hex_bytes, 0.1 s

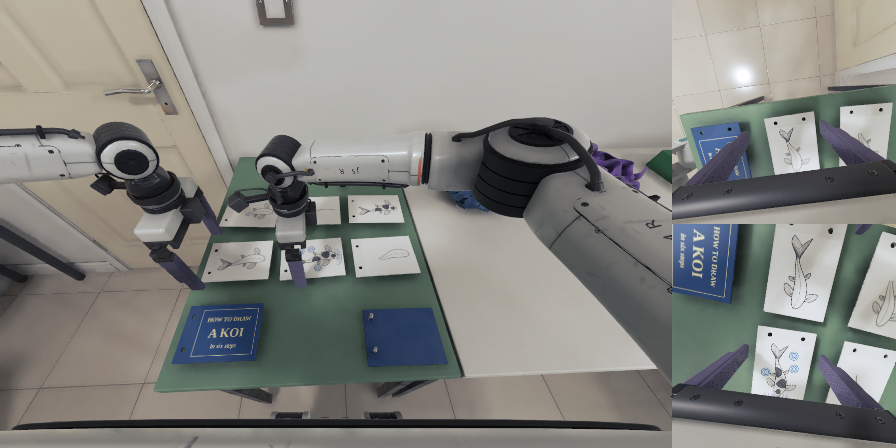R -82 474 303, 0 100 0, -9 0 100, 128. L -280 443 282, 0 100 0, -5 0 100, 128. Base. Head 0 50. Camera 509, 0 77 64, 100 0 0

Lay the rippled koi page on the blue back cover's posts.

8057F380B800800800000800800800800800800000800800800800800
